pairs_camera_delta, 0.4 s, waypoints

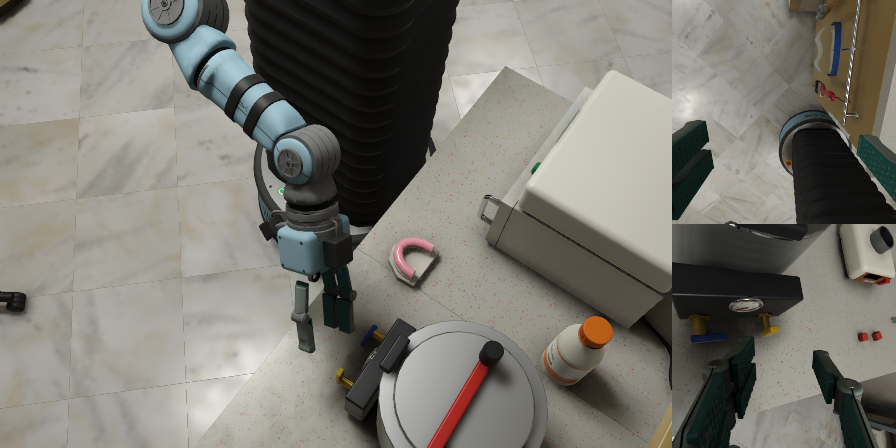R -17 133 887, 7 93 37, -63 33 -70, 52. L 599 -412 1069, 0 47 88, -60 71 -37, 120. Camera 950, 0 -47 -88

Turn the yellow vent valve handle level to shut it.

R: position x=+1 y=+27 z=+11 rotation rx=+0.5 ry=+0.2 rz=+0.5 | L: position x=+0 y=+0 z=+0
